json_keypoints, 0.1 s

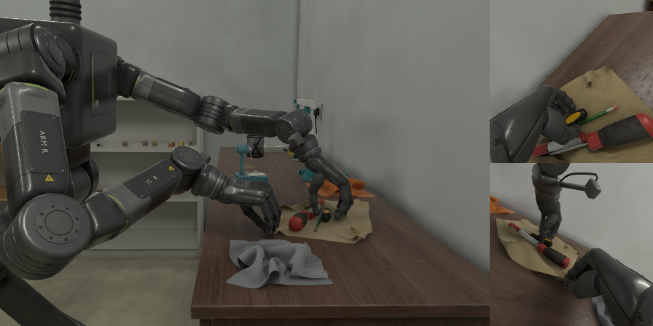R 464 -137 823, 44 13 -89, 89 -17 42, 0, tips 15 37 125, 20 52 126, 4 49 126, -13 47 122, -27 49 109. L 612 -46 821, -8 -5 -100, -96 28 6, 34, tips 15 -22 124, 22 -71 126, 4 -71 125, -13 -72 121, -27 -74 110. Base. Camera 371 -942 1108, 5 98 -18, 100 -4 1
{"right": {"points": [411.0, -152.5, 929.3, 455.1, -135.3, 818.6, 472.9, -138.6, 827.0], "thumb": [15.3, 36.9, 125.1], "index": [20.0, 51.5, 125.9], "middle": [4.2, 48.5, 126.0], "ring": [-12.6, 46.6, 121.8], "little": [-27.2, 49.2, 109.4]}, "left": {"points": [621.8, -40.1, 940.9, 586.4, -38.1, 823.1, 637.8, -53.2, 819.7], "thumb": [14.7, -22.5, 124.3], "index": [21.5, -71.1, 125.6], "middle": [3.7, -71.1, 125.1], "ring": [-12.7, -71.5, 121.2], "little": [-27.2, -73.7, 109.6]}, "base": [0.0, 0.0, 0.000]}

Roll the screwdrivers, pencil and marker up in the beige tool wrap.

{"right": {"points": [411.0, -152.6, 929.3, 454.9, -135.3, 818.5, 473.2, -138.7, 827.1], "thumb": [17.3, 60.4, 115.4], "index": [19.4, 36.9, 120.2], "middle": [4.9, 41.6, 122.5], "ring": [-12.6, 47.3, 121.8], "little": [-28.0, 49.4, 109.3]}, "left": {"points": [621.7, -40.3, 941.7, 585.5, -38.1, 824.0, 638.6, -53.7, 820.5], "thumb": [14.8, -20.3, 124.3], "index": [21.0, -73.1, 125.6], "middle": [3.7, -73.1, 125.1], "ring": [-12.7, -73.6, 121.2], "little": [-27.1, -75.8, 109.6]}, "base": [0.1, -0.1, 0.000]}
